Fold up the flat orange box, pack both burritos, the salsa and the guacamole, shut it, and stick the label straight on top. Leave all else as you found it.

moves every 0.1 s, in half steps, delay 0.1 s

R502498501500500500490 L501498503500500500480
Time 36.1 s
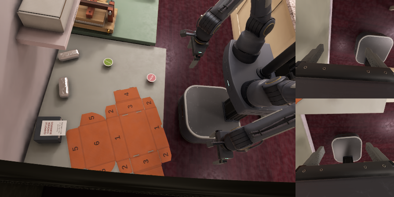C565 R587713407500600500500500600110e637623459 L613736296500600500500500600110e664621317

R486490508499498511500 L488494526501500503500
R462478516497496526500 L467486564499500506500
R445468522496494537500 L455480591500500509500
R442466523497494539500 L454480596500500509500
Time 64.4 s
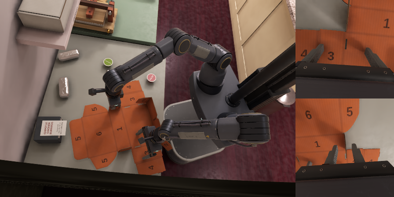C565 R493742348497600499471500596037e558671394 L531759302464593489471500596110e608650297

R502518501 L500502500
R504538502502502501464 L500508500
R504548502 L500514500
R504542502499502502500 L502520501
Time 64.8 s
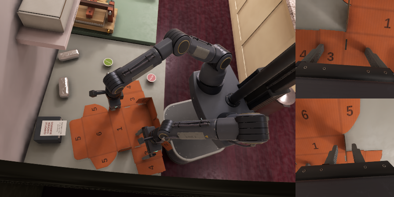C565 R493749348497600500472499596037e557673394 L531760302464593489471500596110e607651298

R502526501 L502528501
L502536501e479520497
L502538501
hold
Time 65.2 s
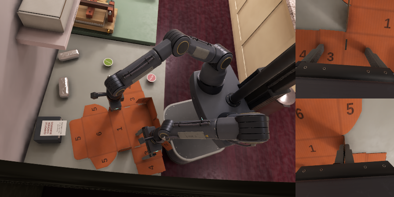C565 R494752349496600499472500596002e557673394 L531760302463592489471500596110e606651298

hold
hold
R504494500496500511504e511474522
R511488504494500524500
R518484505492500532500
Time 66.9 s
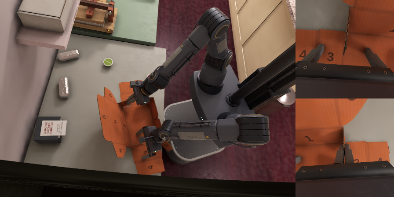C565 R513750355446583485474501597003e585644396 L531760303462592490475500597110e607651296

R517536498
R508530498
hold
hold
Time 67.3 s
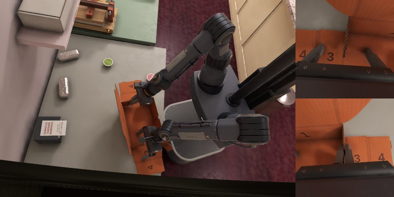C565 R516753356445582485473500596003e589644390 L531760303462592490475500597110e607651296

hold
R502524496 L502536496500492496460
R504530497 L502532496500492496460
R504528497 L502532496502492496460
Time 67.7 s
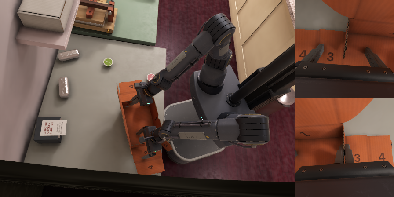C565 R516754356445582485474500596003e589644388 L531760303462592490475500597110e607651296

hold
L501534498500494496460
L501534498502496496460
L502534492502496496460
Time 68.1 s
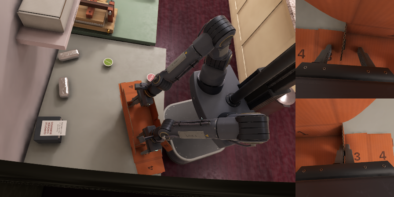C565 R517755355446583485473500596003e589645388 L531760303462592489473500596056e607651297

L502534496502498496460
L500534504502500496460
L500534504502500496470
hold
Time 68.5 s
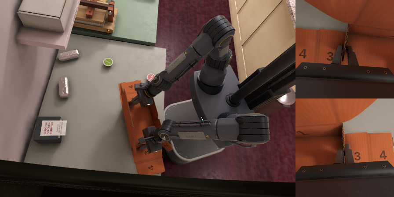C565 R517756355446583485473500596003e589645388 L531760302463592489472500596005e606651297

hold
R496512498
hold
hold
R498502499500500500500
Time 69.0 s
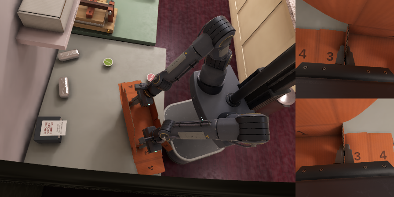C565 R517756355446583485473500596002e589645388 L531760302462592489472500596002e607651297

hold
L501532498500498496500
hold
R500500500
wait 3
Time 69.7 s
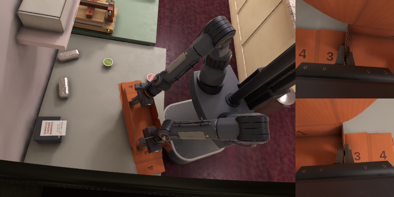C565 R517756355446583485473500596002e589645387 L531760302462592489472500596002e607651297

R498500499500500500524
hold
hold
hold
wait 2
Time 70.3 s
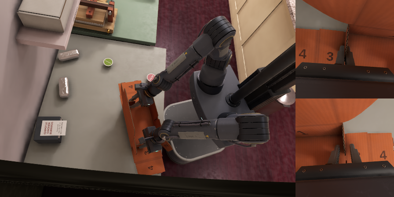C565 R517756355446583485473500596026e589645387 L531760302462592489472500596002e607651297

hold
R498498499501500498500
R500486500502500496500
R514456503503502490500
R528430511503504486474
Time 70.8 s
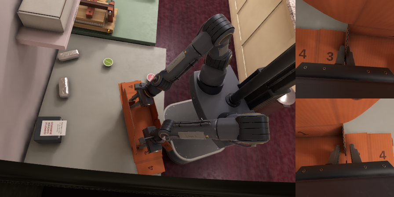C565 R517753355448584486473500596026e588643396 L531760302462592489472500596002e607651297

R522434530500504484500
R508458548493502483500
R488484568486500483500
R475498582484498484500 L501532498504498497500
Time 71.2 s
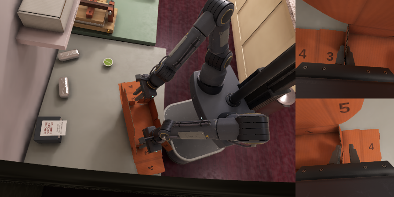C565 R521742361456589486475504597014e589640412 L531760302462592489472500596002e607651297

R471504587484498484500 L501526498513498498500
R470502588485498482500 L501518498522498501500
R470502588485498482500 L501510498528498504500
R474508581484498484500 L502504496526498503500
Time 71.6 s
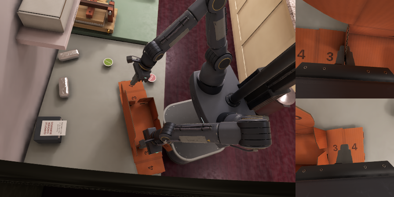C565 R515742382470591473476520595000e587645434 L531760302460592499473490596002e610652288

R482528558486498488500 L501504498516498500500
R492550527492498493500
R500574500496500498500
R506574485
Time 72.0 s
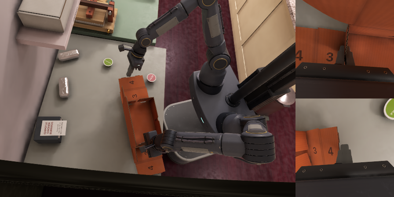C565 R511747392477591464477530592000e583649440 L531760302460591506472481594002e611654284

R506518485
R507462488 L503506499498500499500
R505450487 L503506499490500497500
R505464482500500500540 L502508501484500496500
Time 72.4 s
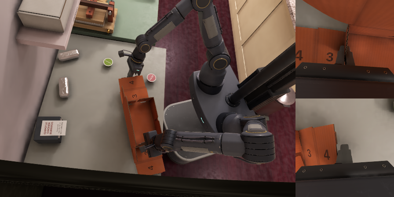C565 R512751389477590464477531592000e581649439 L531760302460592505472483595002e610653286

R508472473500500500540 L502508501482500495500
R512468461502500501540 L502508501481500494500
R523462442506500501540 L502510501485500494500
R530460428506500501531 L504514502493500496500
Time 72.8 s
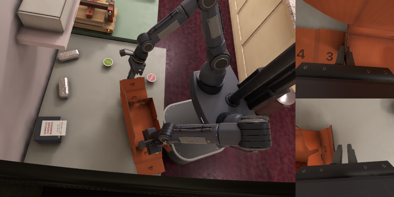C565 R514744383476591465477530593027e584646434 L530760302463592491471498596002e607651296

R534466421496500498500 L504518500
R535480423484500496500 L504522500
R532498417473500492500 L504522500500500496500
R524516419468498492500
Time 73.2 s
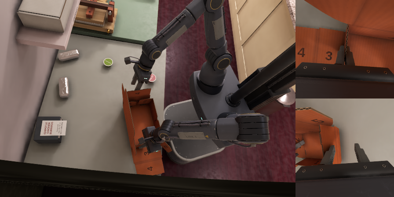C565 R520738368477590462477533592051e586644431 L530760302462592489471499596002e607651297

R518528434473498495500
R513530450
R510528469508500502500
R505520487527500505500
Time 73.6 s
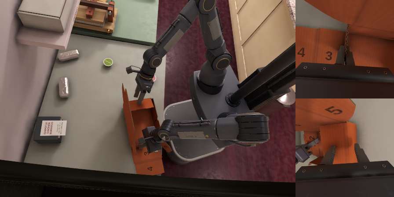C565 R524743354481583447479549584051e579649431 L530760302462592489471500596002e607651297

R504514493535498508500
R502512496536498509500
R502514496536500509500
R502516496535500510500
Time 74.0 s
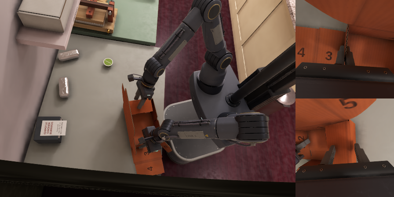C565 R524746352476592469476526594051e582644412 L530760302462592489471500596002e607651298

R501514498537500511500
R500512500534500509500
R499508502522500505500
hold
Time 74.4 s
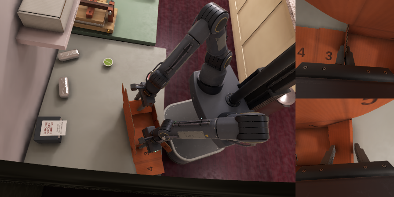C565 R525748352471595489475504597051e585644401 L530760302462592489471500596002e607651298

hold
R498502504502500501480
R496510503500502504500
R494518503501504507500
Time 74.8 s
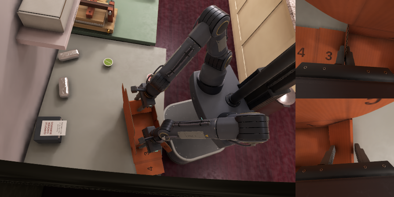C565 R525749352469595492476500597051e585644399 L530760302462592489471500596002e607651298

R493522505500504509500
R492522507499504511500
R489524503499502511500
R486532497497500510500
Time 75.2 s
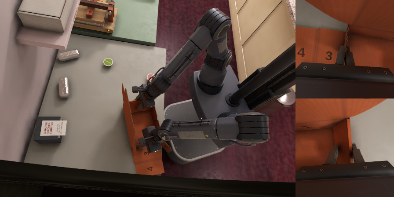C565 R523752353463592492478500598033e587644394 L530760302462592489471500596002e606651298

R482538495497500510500
R482536495497500514467
R486522501495500525500
R489512499493500533500
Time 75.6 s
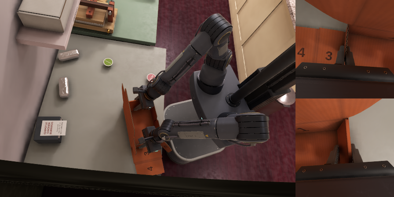C565 R521756354454588490478500598024e590645386 L530760302463592489471500596002e606651297

R492504498494502524500
R493502496
R493500496499502506500
R493498496
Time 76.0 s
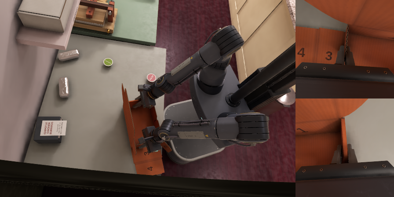C565 R520757355445582487478501598012e596645378 L530760302462592489471500596002e607651298

hold
hold
hold
hold
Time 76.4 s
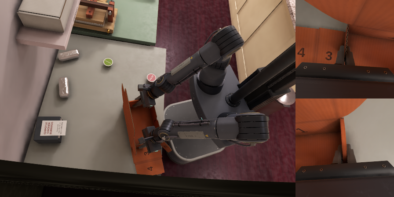C565 R520757355445582487478500597009e597645378 L530760302462592489471500596002e607651298

hold
hold
R497506494500502504497
R496516495
R496530495
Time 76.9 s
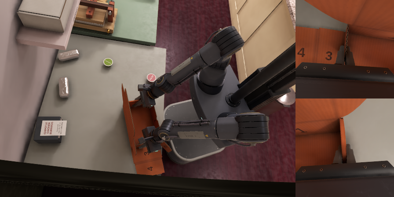C565 R520757355444582487478500598008e597646377 L530760302462592489471500596002e606651298

R496540495
R496544495500502504508
hold
R493530496499504502508
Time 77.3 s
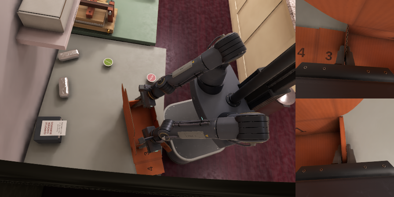C565 R520758355444582487478500598009e597647374 L530760302462592489471500596002e606651298

hold
hold
hold
hold
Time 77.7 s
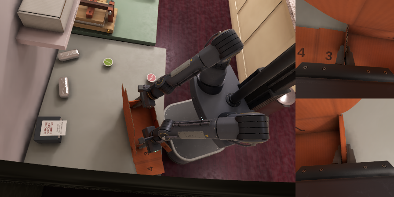C565 R520759355445582487478500598009e596647375 L530760302462592489471500596002e606651298

hold
hold
hold
hold
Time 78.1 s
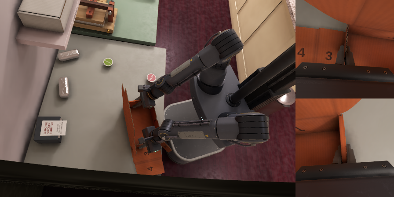C565 R520759355445582488478500598009e596647375 L530760302462592489471500596002e606651298

R493528496
R492530498
hold
R492530498
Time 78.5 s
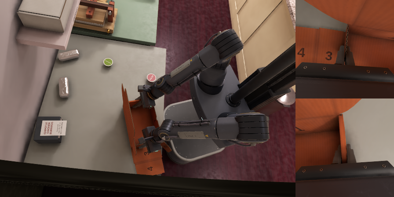C565 R520759355445582488478500598009e596647375 L530760302462592489471500596002e606651298

hold
hold
R492530498499500506500
hold
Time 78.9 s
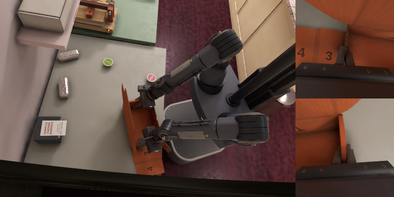C565 R520759355445582488478500598009e596647375 L530760302462592489471500596002e606651298

hold
R492532498
R491534500
hold
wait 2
